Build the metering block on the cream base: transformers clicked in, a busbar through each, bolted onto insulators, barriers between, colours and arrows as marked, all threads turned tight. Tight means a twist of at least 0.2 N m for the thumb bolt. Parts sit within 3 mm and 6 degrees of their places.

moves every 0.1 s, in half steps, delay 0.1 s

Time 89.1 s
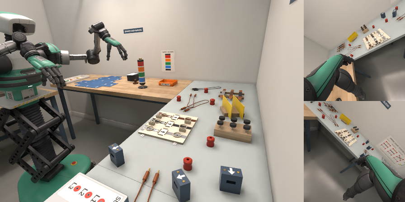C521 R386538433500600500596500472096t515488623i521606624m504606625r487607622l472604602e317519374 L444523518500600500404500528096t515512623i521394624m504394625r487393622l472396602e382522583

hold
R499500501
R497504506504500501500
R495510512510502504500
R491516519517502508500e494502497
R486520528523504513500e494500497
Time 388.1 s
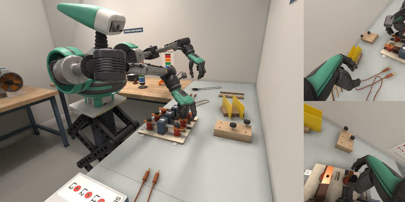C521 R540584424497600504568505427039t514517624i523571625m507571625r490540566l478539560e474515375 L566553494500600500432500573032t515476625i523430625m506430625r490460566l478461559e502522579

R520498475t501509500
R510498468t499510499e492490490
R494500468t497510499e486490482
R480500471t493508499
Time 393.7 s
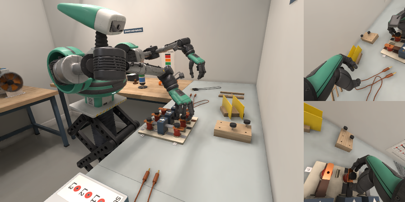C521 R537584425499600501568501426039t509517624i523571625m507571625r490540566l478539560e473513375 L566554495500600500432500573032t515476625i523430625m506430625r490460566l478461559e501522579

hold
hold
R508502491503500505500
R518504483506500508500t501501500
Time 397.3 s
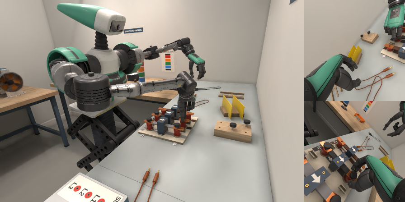C521 R536584425500600500510500600034t515522625i523571625m507571625r490540566l478539560e464530364 L566553494500600500432500573032t515476625i523430625m506430625r490460566l478461559e502522579

R500498500499382501500e576482603
R501496499499380501500
R501496499497380500500
R503496500497382500500e543480611
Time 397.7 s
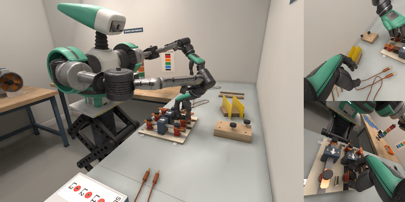C521 R536584425500600501433499574034t515522625i523571625m507571625r490540566l478539560e479530384 L566554494500600500432500573032t515476625i523430625m506430625r490460566l478461559e502522578

R501494499494410500500
R501494499494454500500
hold
R500500497
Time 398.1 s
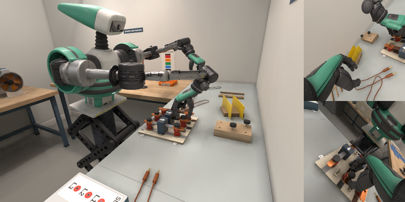C521 R537584426500600501402499522034t515522625i523571625m507571625r490540566l478539560e485527399 L566554495500600500432500573032t515476625i523430625m506430625r490460566l478461559e502522578

hold
hold
R500500500499526499500
R500504497500566497500
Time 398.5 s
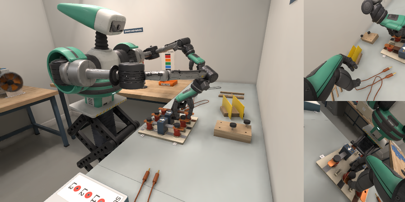C521 R537584425500600500402500522034t515522625i523571625m507571625r490540566l478539560e485527399 L566554494500600500432500573032t515476625i523430625m506430625r490460566l478461559e502522578

R498506496501596499500e470512414
R498504496501606499500
R499500499501608499500
R499500501501610499500e436506397
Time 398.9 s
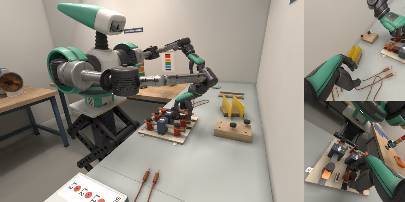C521 R537584425500600499429501571034t515522625i523571625m507571625r490540566l478539560e480529385 L566554494500600500432500573032t515476625i523430625m506430625r490460566l478461559e502522579

R499502501501610499500i500501500
R499502501500608497500e429488415
R499502499500608497500
R500498500500608497500e439464440
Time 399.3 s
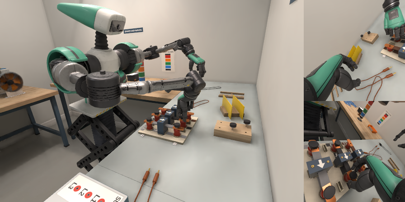C521 R536585425499600499498501600034t515522625i524571625m507571625r490540566l478539560e466529366 L566554494500600500432500573032t515476625i523430625m506430625r490460566l478461559e501522579

R499498501501602499500
R499498501501590496500
R501496501500580497500
R507498507499552501500e506458508
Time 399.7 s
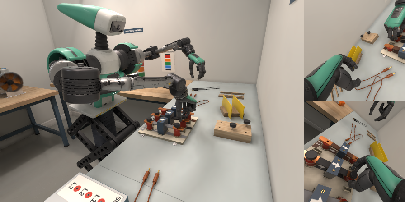C521 R537584425500600499563501577034t515522625i524571625m507571625r490540566l478539560e457521357 L566553494500600500432500573032t515476625i523430625m506430625r490460566l478461559e502522578

R516500515495522506500
R513502522493504507500
R503500527
R504498528500500500500t501504499
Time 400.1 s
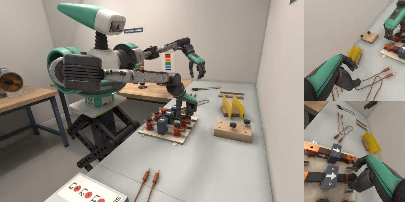C521 R538584427496600497579505561038t514518625i524571625m507571625r490540566l478539560e460515360 L566553494500600500432500573032t515476625i523430625m506430625r490460566l478461559e502522578

R513498528t502507499
R525498520t501509498
R532498510t501513498
R532498494t498516498
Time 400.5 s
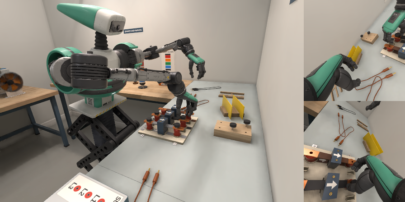C521 R540585432496600497579505561044t517512625i524571625m507571625r490540566l478539560e463516363 L566553494500600500432500573032t515476625i523430625m506430625r490460566l478461559e502522578

R527498479t494513498
R515500468t491506499
R499502465t491500500
R484502470t493495501
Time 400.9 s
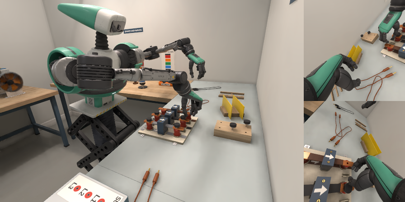C521 R545584430496600497579505561024t518532622i524571625m507571625r490540566l478539560e465517364 L567554495500600500432500573032t515476625i523430625m506430625r490460566l478461559e502522579

R475502477t495491502
R467502489t499488503e479490484
R463502499t502486503
R467500500503500497500t505489502
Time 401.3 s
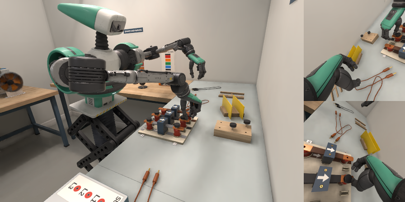C521 R542584425496600497579505561027t508530623i524571625m507571625r490540566l478539560e461517361 L567554494500600500432500573032t515476625i523430625m506430625r490460566l478461559e502522578

R473500497507496493500t507493501
R486498495507472495500t505498500
R494498497503442500500t502502500e498550496
R500500500501422501500t501504500e513580509
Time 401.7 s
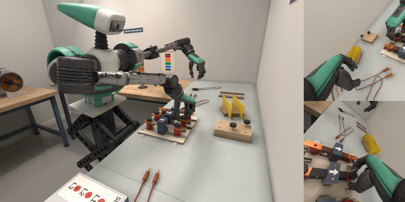C521 R536584425500600500575500566038t514518625i524571625m507571625r490540566l478539560e456517357 L566554494500600500432500573032t515476625i523430625m506430625r490460566l478461559e501522579

R500502500501408501500t500503500
R500500500501396501500
R501498501501392501500
R501498501501392501500
